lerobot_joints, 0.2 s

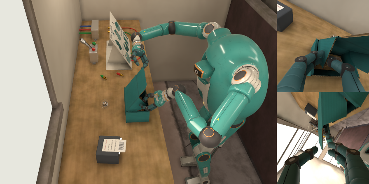R joints 53 63 -40 91 -33 60 -23, 481 -121 245, -2 97 -23, -82 -15 -55, 25, tips 0 -21 145, 12 21 146, -12 20 147. L joints 56 55 -58 130 -159 71 8, 490 97 132, 74 -27 -62, 0 -91 41, 0, tips 0 9 145, 12 -3 145, -12 -8 147. Torso joints 476. Base. Camera 642 1109 1129, -9 -74 -66, -99 10 2
{"right_j1.pos": 53.5, "right_j2.pos": 63.0, "right_j3.pos": -39.7, "right_j4.pos": 91.0, "right_j5.pos": -33.3, "right_j6.pos": 60.5, "right_j7.pos": -22.9, "right_grip.pos": 20, "right_thumb_x.pos": 0.0, "right_thumb_y.pos": -21.2, "right_thumb_z.pos": 145.4, "right_index_x.pos": 11.5, "right_index_y.pos": 20.7, "right_index_z.pos": 146.3, "right_middle_x.pos": -11.5, "right_middle_y.pos": 20.4, "right_middle_z.pos": 146.8, "left_j1.pos": 56.4, "left_j2.pos": 55.3, "left_j3.pos": -58.1, "left_j4.pos": 130.1, "left_j5.pos": -158.7, "left_j6.pos": 70.8, "left_j7.pos": 8.3, "left_grip.pos": 0, "left_thumb_x.pos": 0.0, "left_thumb_y.pos": 9.3, "left_thumb_z.pos": 145.2, "left_index_x.pos": 11.5, "left_index_y.pos": -2.9, "left_index_z.pos": 145.0, "left_middle_x.pos": -11.5, "left_middle_y.pos": -8.4, "left_middle_z.pos": 146.7, "t1.pos": 476.4, "forward.pos": 0.0, "left.pos": 0.0, "turn_left.pos": 0.0}

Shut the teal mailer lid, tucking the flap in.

{"right_j1.pos": 55.2, "right_j2.pos": 60.7, "right_j3.pos": -41.3, "right_j4.pos": 90.6, "right_j5.pos": -34.5, "right_j6.pos": 58.7, "right_j7.pos": -20.9, "right_grip.pos": 13, "right_thumb_x.pos": 0.0, "right_thumb_y.pos": -14.8, "right_thumb_z.pos": 143.4, "right_index_x.pos": 11.5, "right_index_y.pos": 16.2, "right_index_z.pos": 145.3, "right_middle_x.pos": -11.5, "right_middle_y.pos": 14.9, "right_middle_z.pos": 145.3, "left_j1.pos": 56.2, "left_j2.pos": 55.6, "left_j3.pos": -58.0, "left_j4.pos": 129.7, "left_j5.pos": -158.0, "left_j6.pos": 70.2, "left_j7.pos": 8.3, "left_grip.pos": 0, "left_thumb_x.pos": 0.0, "left_thumb_y.pos": -21.0, "left_thumb_z.pos": 125.8, "left_index_x.pos": 11.5, "left_index_y.pos": 4.8, "left_index_z.pos": 142.1, "left_middle_x.pos": -11.5, "left_middle_y.pos": 20.7, "left_middle_z.pos": 128.8, "t1.pos": 476.2, "forward.pos": 0.2, "left.pos": -0.1, "turn_left.pos": 0.0}
